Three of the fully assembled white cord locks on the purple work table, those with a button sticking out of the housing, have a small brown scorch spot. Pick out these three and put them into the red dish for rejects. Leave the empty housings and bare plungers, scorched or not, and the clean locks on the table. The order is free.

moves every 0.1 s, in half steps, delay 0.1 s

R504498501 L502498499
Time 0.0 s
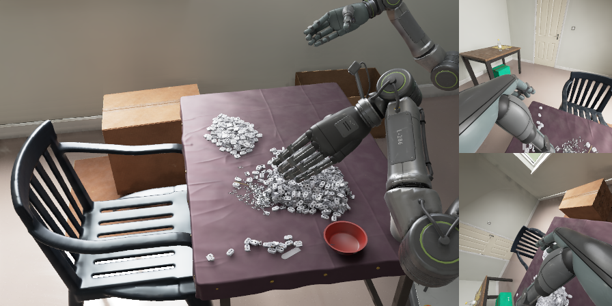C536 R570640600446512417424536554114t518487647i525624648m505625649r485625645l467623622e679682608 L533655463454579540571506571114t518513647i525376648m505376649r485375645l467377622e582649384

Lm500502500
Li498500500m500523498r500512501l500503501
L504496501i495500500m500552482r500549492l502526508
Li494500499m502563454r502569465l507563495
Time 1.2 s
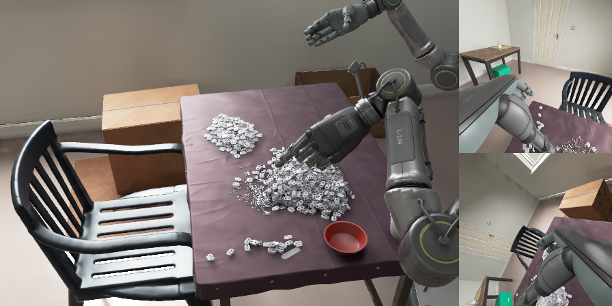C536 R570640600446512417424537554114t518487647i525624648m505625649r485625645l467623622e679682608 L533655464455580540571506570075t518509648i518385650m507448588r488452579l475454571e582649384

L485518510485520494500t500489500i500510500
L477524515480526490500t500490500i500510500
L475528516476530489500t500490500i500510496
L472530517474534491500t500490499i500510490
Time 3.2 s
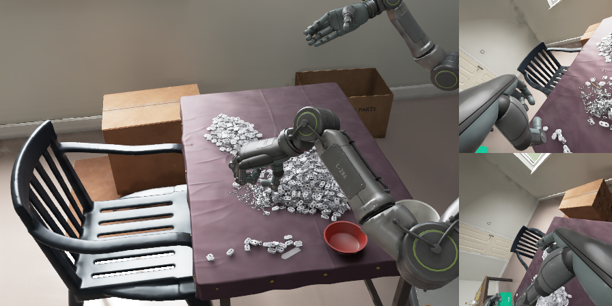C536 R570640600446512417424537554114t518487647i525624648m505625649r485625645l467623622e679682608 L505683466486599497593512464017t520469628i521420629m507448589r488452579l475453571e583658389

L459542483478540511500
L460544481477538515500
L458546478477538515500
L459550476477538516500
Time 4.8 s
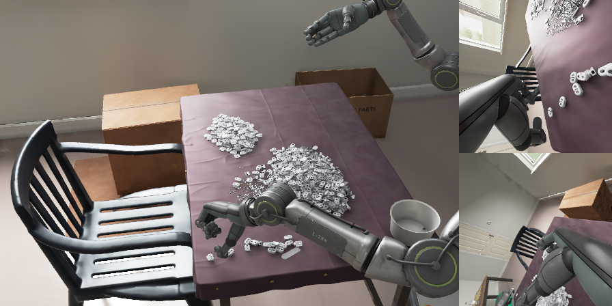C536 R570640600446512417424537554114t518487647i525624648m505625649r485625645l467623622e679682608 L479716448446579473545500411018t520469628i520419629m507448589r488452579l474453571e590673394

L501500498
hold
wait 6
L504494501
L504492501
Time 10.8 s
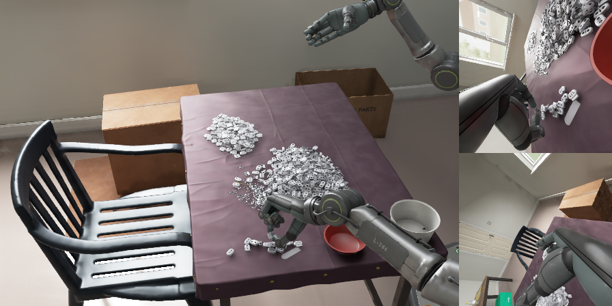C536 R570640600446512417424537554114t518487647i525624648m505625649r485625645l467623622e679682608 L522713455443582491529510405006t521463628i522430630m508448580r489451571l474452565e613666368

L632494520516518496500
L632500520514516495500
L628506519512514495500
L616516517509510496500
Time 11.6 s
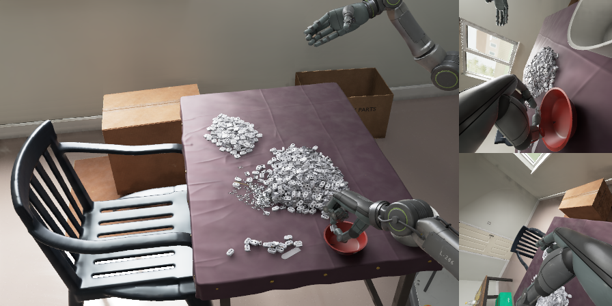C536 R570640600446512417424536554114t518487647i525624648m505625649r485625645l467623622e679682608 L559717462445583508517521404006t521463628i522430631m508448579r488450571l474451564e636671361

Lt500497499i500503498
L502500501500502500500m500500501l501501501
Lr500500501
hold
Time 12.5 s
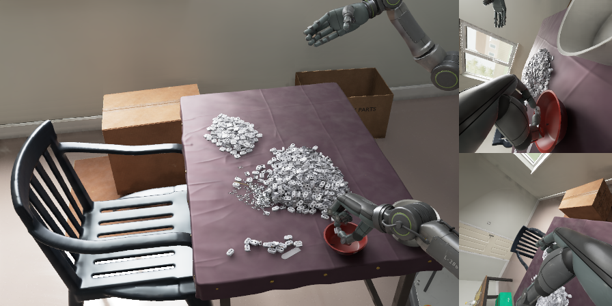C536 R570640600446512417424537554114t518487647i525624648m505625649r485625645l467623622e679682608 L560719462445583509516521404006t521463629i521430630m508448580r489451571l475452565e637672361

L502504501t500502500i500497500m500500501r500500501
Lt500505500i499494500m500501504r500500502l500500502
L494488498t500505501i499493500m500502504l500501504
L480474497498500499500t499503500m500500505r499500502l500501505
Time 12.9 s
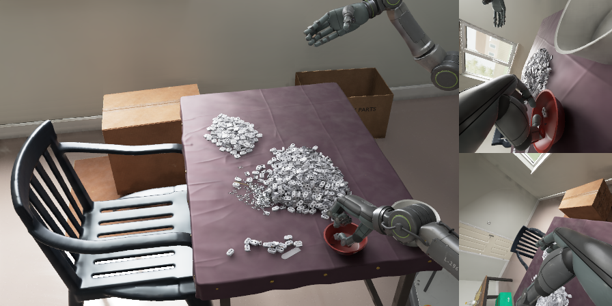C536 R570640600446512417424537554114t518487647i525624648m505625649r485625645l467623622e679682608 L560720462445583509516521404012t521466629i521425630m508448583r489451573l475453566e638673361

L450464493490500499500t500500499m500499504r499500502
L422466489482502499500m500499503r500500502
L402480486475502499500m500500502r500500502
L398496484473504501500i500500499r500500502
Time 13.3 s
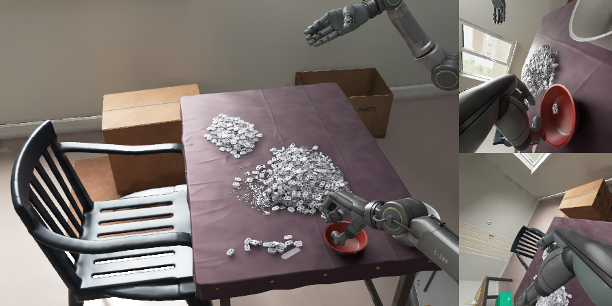C536 R570640600446512417424537554114t518487647i525624648m505625649r485625645l467623622e679682608 L551715461446584504516515402015t521467628i520421630m508448587r488451575l474453570e624666362

L414512487475502499500
L436522491482502499500r500501502l500500501
L462524496
L480518497496500501500
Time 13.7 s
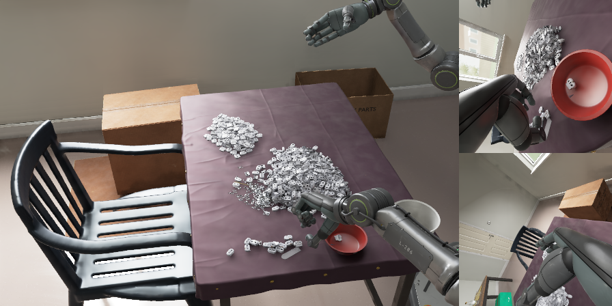C536 R570640600446512417424537554114t518487647i525624648m505625649r485625645l467623622e679682608 L536718458447584494514501401014t521467628i520421629m508448588r488451578l474454571e616669368

L494510498498500501500l501500500
L500502500
hold
hold
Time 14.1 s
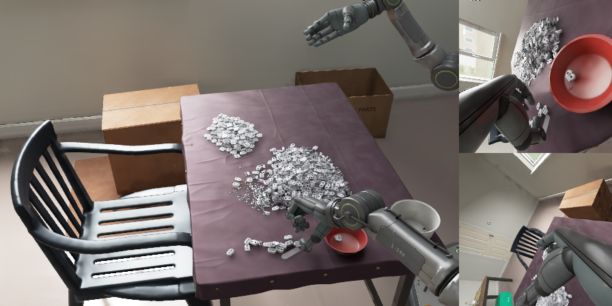C536 R570640600446512417424537554114t518487647i525624648m505625649r485625645l467623622e679682608 L534720457446584492514500401014t521467628i520421629m508448588r488452578l475453571e616670369

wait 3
L502506501500502500500
L502516501499504502500
L502526501
L502530501
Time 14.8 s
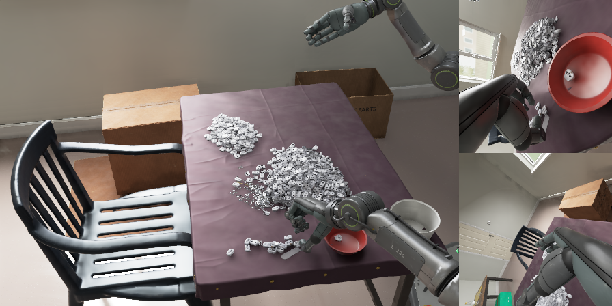C536 R570640600446512417424537554114t518487647i525624648m505625649r485625645l467623622e679682608 L534721458446584493513500401014t521467628i520421629m508448588r488452578l475453571e617672370

L502524501500502500500
L502516501
hold
hold
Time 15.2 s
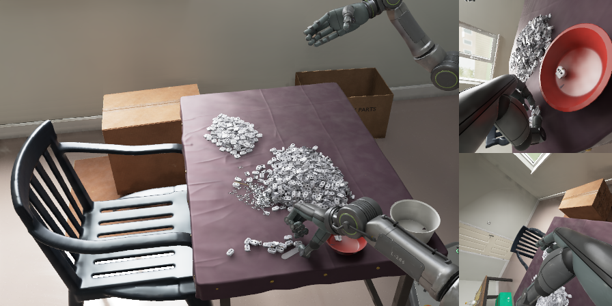C536 R570640600446512417424537554114t518487647i525624648m505625649r485625645l467623622e679682608 L534726458446584493512500401014t521467628i520421629m508448588r488452578l475453571e619676371

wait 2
Lt500497500i500503500
Lt500495500i501505500
hold
Li501505500
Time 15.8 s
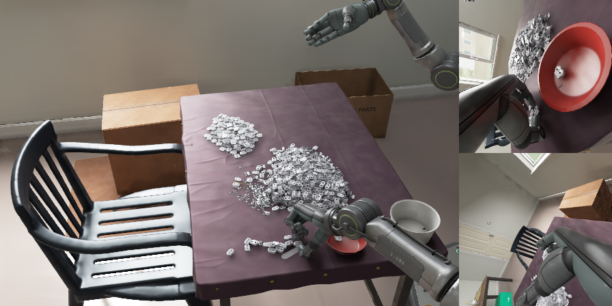C536 R570640600446512417424537554114t518487647i525624648m505625649r485625645l467623622e679682608 L534726458446584493512500401008t521463628i521425629m508448588r488452578l475453571e619676371

Li500505500
Lt500499500i500505500
Lt500498500i500505500
Lt500497500i501505500
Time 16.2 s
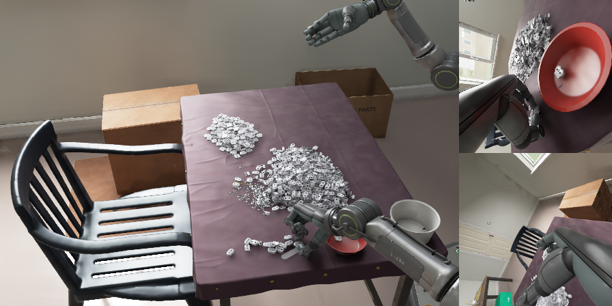C536 R570640600446512417424537554114t518487647i525624648m505625649r485625645l467623622e679682608 L534726458446584493512500401004t521461628i522431630m508448588r488452578l475453571e619676371

Lt500496500i501505500
Lt500499499i500502499m500500499l500500499
Lt500497498i500502498m500500497r500500497l500500497
Lm500500496
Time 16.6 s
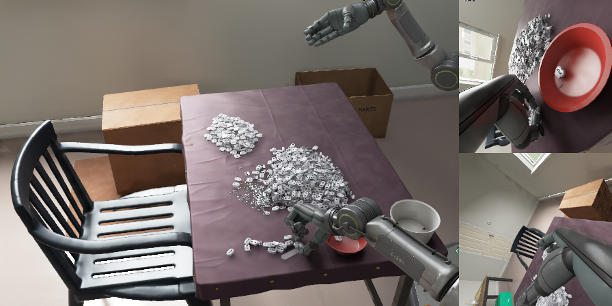C536 R570640600446512417424537554114t518487647i525624648m505625649r485625645l467623622e679682608 L534726458446584493512500401003t520462628i522432630m508448587r488452577l475453570e619676371

Lt501495498i501504498m500500496r500500496l501500497
Lm500500496r500500497l501499497
Lm500500496r500500497l501499497
hold
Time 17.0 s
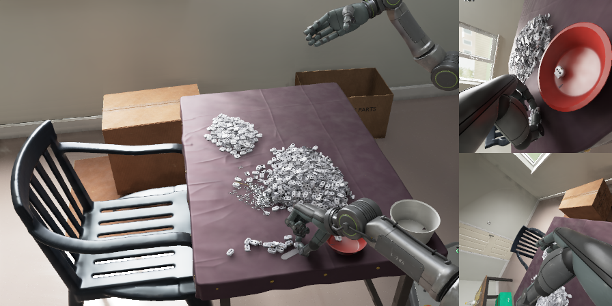C536 R570640600446512417424537554114t518487647i525624648m505625649r485625645l467623622e679682608 L534726458446584493512500401003t521461628i522432630m508448581r488452573l475453566e619676371

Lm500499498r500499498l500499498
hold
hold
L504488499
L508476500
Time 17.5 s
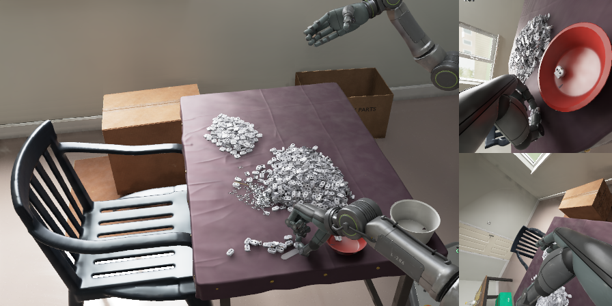C536 R570640600446512417424537554114t518487647i525624648m505625649r485625645l467623622e679682608 L534726458446584493512500401003t521461628i522432630m508447579r488451571l475452564e619675371

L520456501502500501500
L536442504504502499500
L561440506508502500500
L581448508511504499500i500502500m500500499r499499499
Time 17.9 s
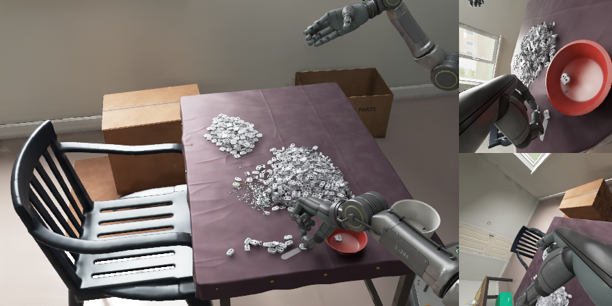C536 R570640600446512417424537554114t518487647i525624648m505625649r485625645l467623622e679682608 L541717458446584496511503401000t521457627i523436628m508447579r488451571l475452564e618668366

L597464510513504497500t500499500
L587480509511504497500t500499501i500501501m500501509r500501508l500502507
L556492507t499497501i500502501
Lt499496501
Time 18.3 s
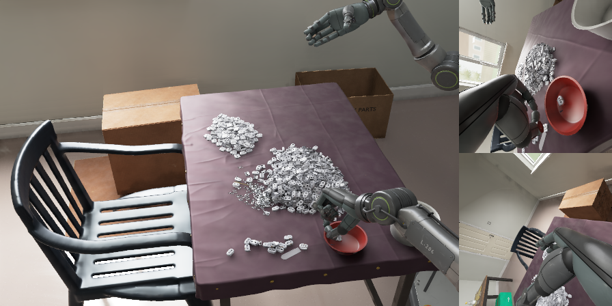C536 R570640600446512417424536554114t518487647i525624648m505625649r485625645l467623622e679682608 L553713460447585502509508401000t521456627i523437630m508449586r488452577l474454570e623663360

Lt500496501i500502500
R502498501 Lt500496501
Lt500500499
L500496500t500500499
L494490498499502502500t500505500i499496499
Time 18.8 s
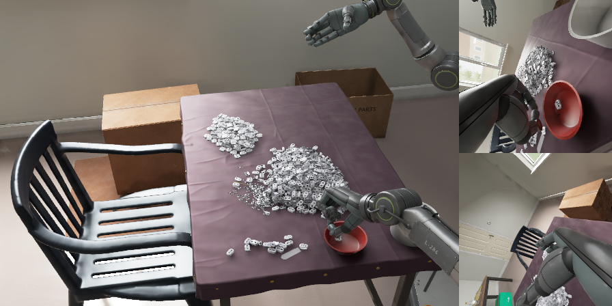C536 R570640600446512417424537554114t518487647i525624648m505625649r485625645l467623622e679682608 L554714460447585502509508401000t520453628i522437630m508448588r488452579l474454571e624663360

L481488495498504501500t500510501i499488500
L460494489493508502500t500513500i498484500
L444506485491512502500
L436518482491516502500
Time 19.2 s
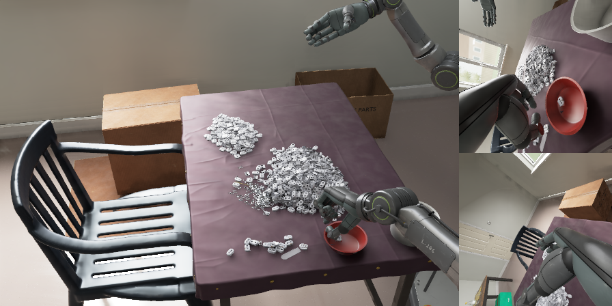C536 R570640600446512417424537554114t518487647i525624648m505625649r485625645l467623622e679682608 L549713459446584502506506400010t520464628i521424630m508448588r488452579l474454571e619659360

L440524484491516502500
L452528485491512502500
L465524490493508502500
L481518493
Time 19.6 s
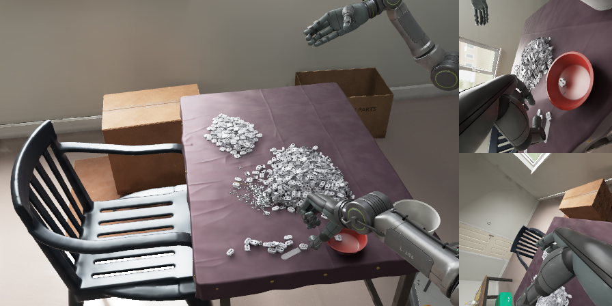C536 R570640600446512417424537554114t518487647i525624648m505625649r485625645l467623622e679682608 L539717456446584502498501400014t520467628i520421630m508448588r488452579l474454571e616662363

L490510497
hold
hold
hold
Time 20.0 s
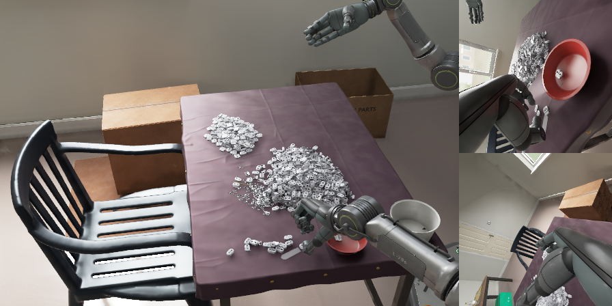C536 R570640600446512417424537554114t518487647i525624648m505625649r485625645l467623622e679682608 L537719456446584502496500400014t520467628i520421630m508448588r488452579l474454571e616663364

hold
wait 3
L502508501500502500500
L502518501500504500500
L502528501500506500500
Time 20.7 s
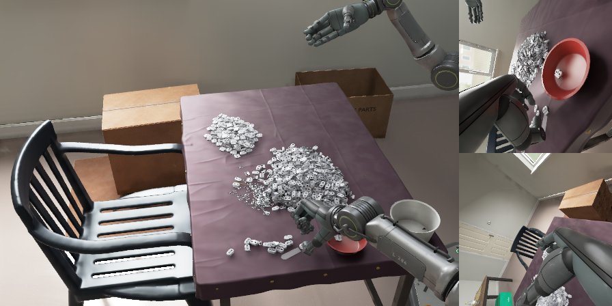C536 R570640600446512417424537554114t518487647i525624648m505625649r485625645l467623622e679682608 L537721456446584502496500400014t520467628i520421630m508448588r488452579l474454571e616665365

L502530501
L504524501
L502516501
hold
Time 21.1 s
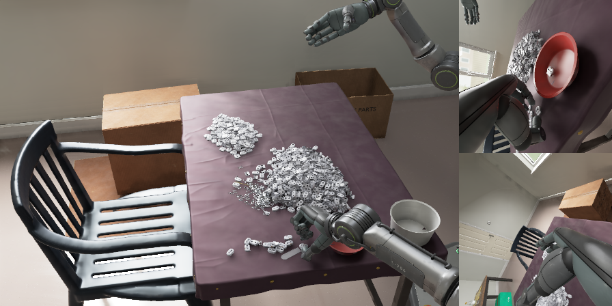C536 R570640600446512417424537554114t518487647i525624648m505625649r485625645l467623622e679682608 L537726456446584503494500400014t520467628i520421630m508448588r488452579l474454571e618669367

hold
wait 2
Lt500497500i500504500
Lt500495500i500505500
Li501505500
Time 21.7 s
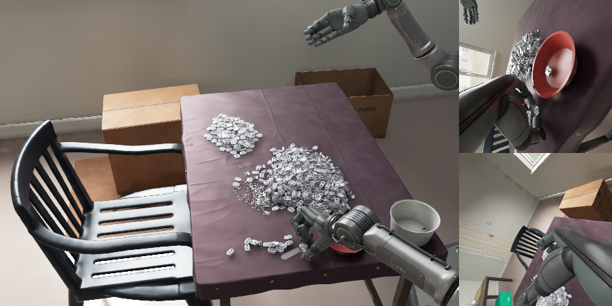C536 R570640600446512417424537554114t518487647i525624648m505625649r485625645l467623622e679682608 L537726456446584503494500400012t520465628i521423630m508448588r488452579l474454571e618669367

Li501505500
Li501505500
Lt500499500i500505500
Lt500498500i500505500
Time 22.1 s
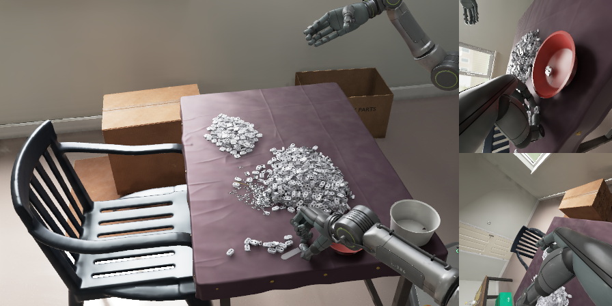C536 R570640600446512417424537554114t518487647i525624648m505625649r485625645l467623622e679682608 L537726456446584503494500400005t520462628i522429630m508448588r488452579l474454571e618669367

Lt500497500i500505500
Lt500500499i500501499
Lt501498498i501503497m500500498r500500498l501500498
Lm500500496r500500496l501500497
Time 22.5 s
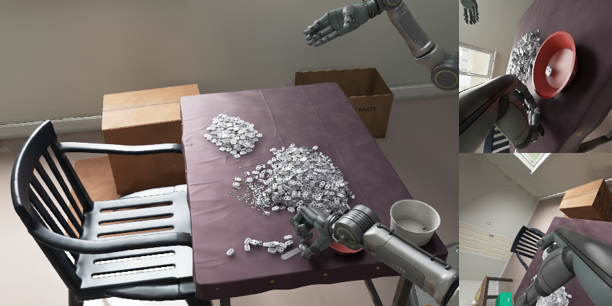C536 R570640600446512417424537554114t518487647i525624648m505625649r485625645l467623622e679682608 L537726456446584503494500400003t520461628i522432630m508448588r488452579l474454571e618669367

Lt501496499i501504499
Li500503499m500500496r500500497l501500497
Lt500497499m500500496r500499497l500499497
hold
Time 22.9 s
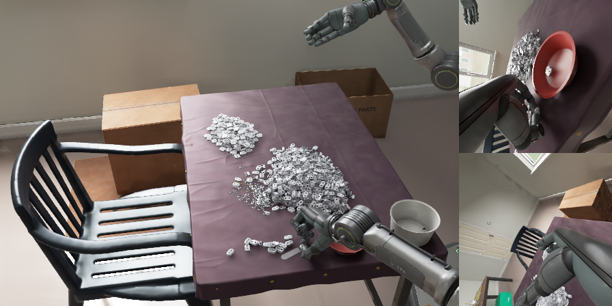C536 R570640600446512417424537554114t518487647i525624648m505625649r485625645l467623622e679682608 L537726456446584503494500400003t521461628i522432630m508448583r488452574l475453567e618669367

hold
hold
hold
L502500501
hold
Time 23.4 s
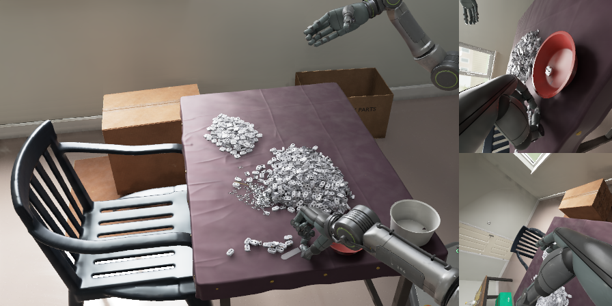C536 R570640600446512417424537554114t518487647i525624648m505625649r485625645l467623622e679682608 L537726456446584503494500400003t520461628i522432630m508448581r488451572l475453565e618669367

hold
L504486499
L510470501502500501500
L528448506504496499500
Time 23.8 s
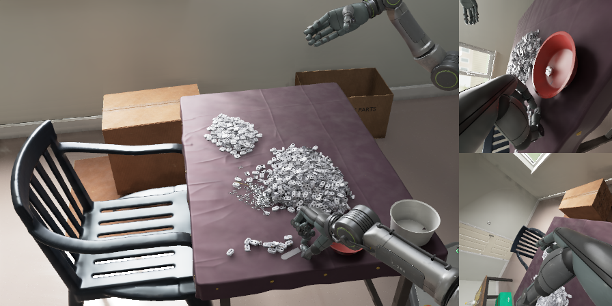C536 R570640600446512417424537554114t518487647i525624648m505625649r485625645l467623622e679682608 L537725456446584503494500400003t520461628i522432630m508448581r488451572l475453565e618668366

L551434512507492498500
L581436516511484497500
L602450522514480495500
L608480521516482496500
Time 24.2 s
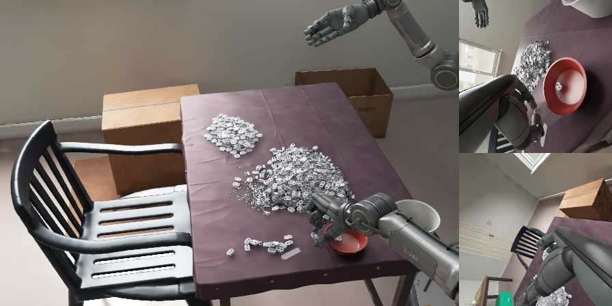C536 R570640600446512417424537554114t518487647i525624648m505625649r485625645l467623622e679682608 L548715458447585504501505400003t520461628i522432630m508448581r488451572l475453565e620659360

L596504520513486497500
L567520514
L537524508t501496499r500500499
L515516504500498500500m500499499l500499499
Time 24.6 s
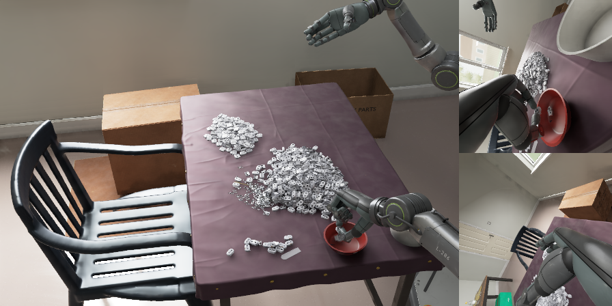C536 R570640600446512417424536554114t518487647i525624648m505625649r485625645l467623622e679682608 L561717461448585506508511401003t521461628i522432630m508448581r488451572l475453565e631667360

Lt500497499i500502499
hold
Lm500500501
Lt501497499l501501501
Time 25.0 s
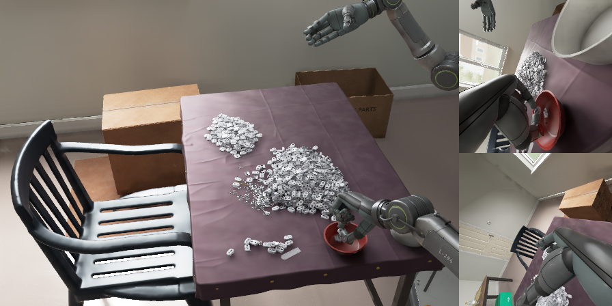C536 R570640600446512417424537554114t518487647i525624648m505625649r485625645l467623622e679682608 L562718462448585505508511401003t520461628i522432630m508447580r489451572l474452565e632669360

hold
L502500499t500499499i500501499
L502502499t499500500i500501500m500500499l499499499
L502504499t500501500i500499500
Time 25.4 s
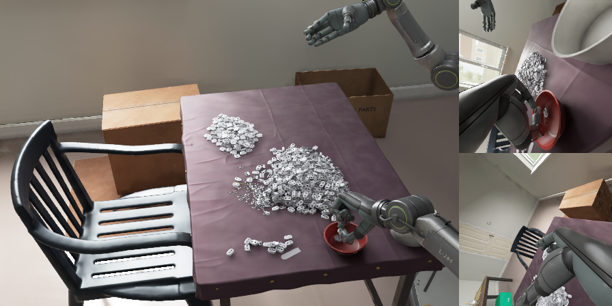C536 R570640600446512417424537554114t518487647i525624648m505625649r485625645l467623622e679682608 L562718461448585505508511401004t521461628i522432630m508447581r489451572l474452565e633669360

L502504501t500501500
L502504501t500502500i500498500m500500501l501500500
L502504501t500504500i499493500m500501504r500500502l501501503
L499496504t500507500i499491499m500502505r500502504l501501504
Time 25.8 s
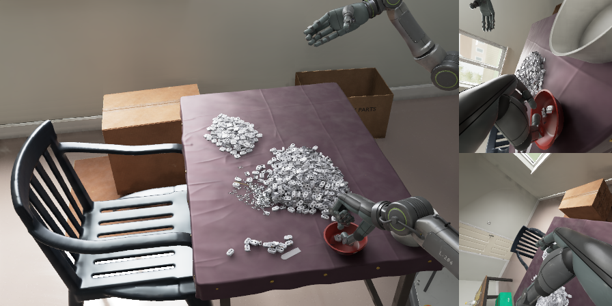C536 R570640600446512417424537554114t518487647i525624648m505625649r485625645l467623622e679682608 L562720461448585505508511401007t520463628i521429630m508448581r489451572l474452565e633670361

L491484510t499509500i498489499m499500506r500502504l500501504
L475472524500496500500t499506500i499493500r500501503l500501503
L455464544498490499500t500501500m500499503r500500502l500500502
L438460560497482497500r500499502l501500502
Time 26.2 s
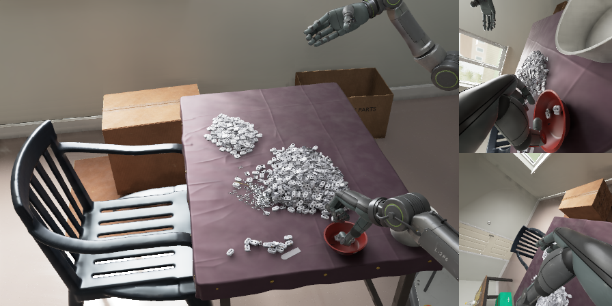C536 R570640600446512417424536554114t518487647i525624648m505625649r485625645l467623622e679682608 L558716465448585504510511401020t520471628i520418629m507448587r489453577l474453570e629672364

L427462569495474496500m500500501
L422466572493468496500r500499501
L422470572492466498500
L422474572490464497500
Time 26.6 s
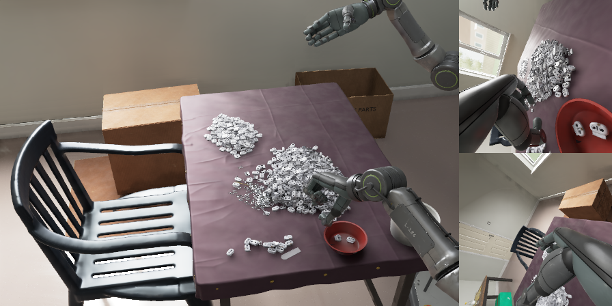C536 R570640600446512417424537554114t518487647i525624648m505625649r485625645l467623622e679682608 L544711476450586492527507404019t520470628i520418630m507448588r489452578l475453571e616686383

L424476574490464497500
L424478574492466498500
L426480573492472498500
L432484564494478498500
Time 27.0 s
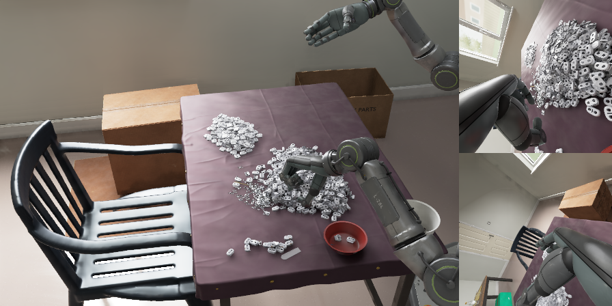C536 R570640600446512417424537554114t518487647i525624648m505625649r485625645l467623622e679682608 L531708487455587479545502411019t520470628i520418630m507448588r489452578l475453571e605696410

L443490555496486499500
L458496540
L474500526
L488500513
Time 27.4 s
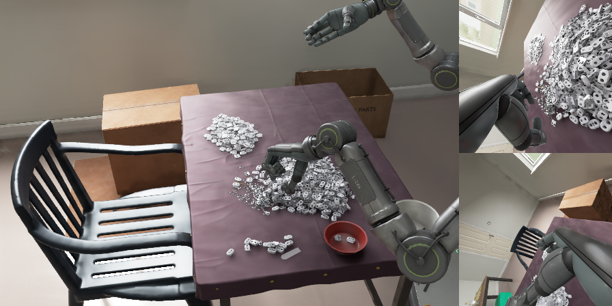C536 R570640600446512417424537554114t518487647i525624648m505625649r485625645l467623622e679682608 L522707495458587475551500414019t520470628i520418630m507448588r489452578l475453571e599698424

hold
hold
hold
hold
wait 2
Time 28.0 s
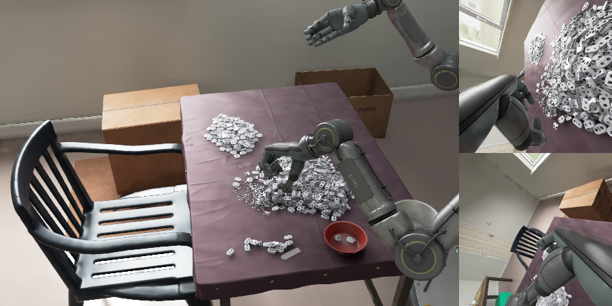C536 R570640600446512417424537554114t518487647i525624648m505625649r485625645l467623622e679682608 L522707496457587475550500414019t520470628i520418630m507448588r489452578l475453571e599698425

hold
R502496501 L502496499
R502488501e498488499 L502488499e498490506
R502476499e498476499 L502476501e498478506
R504462499e500462500 L502460501e500464506
R504450499e498452499 L502448501e498454506
R504438501e497442503 L502438499e495446505
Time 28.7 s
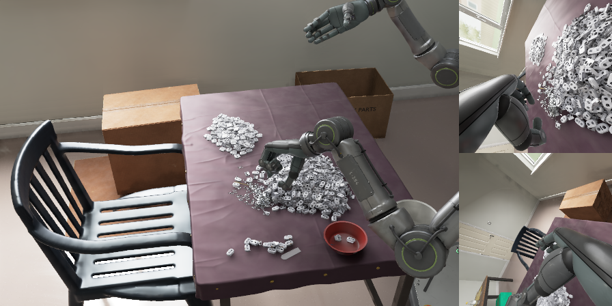C536 R570636600446512417424537554114t518487647i525624648m505625649r485625645l467623622e679677608 L522703495457587475550500414019t520470628i520418630m507448588r489452578l475453571e599693425

R504434501e495440505 L502434501e493442504
R504438501e497440503 L502438501e495444505
R504440499e498442501 L502438501e496446507
R504442499e498444501 L504440499e498446506
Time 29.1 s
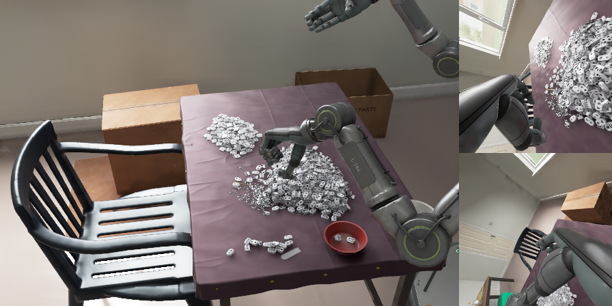C536 R570625600446512417424537554114t518487647i525624648m505625649r485625645l467623622e678667608 L522693495457587475550500414019t520470628i520418630m507448588r489452578l475453571e598683425

R502444499e498446499 L504444499e500448506
R502446501e498446499 L502446499e500448506
R502446501e498446499 L502446501e500448506
R504448501e500446500 L502446501e500448506
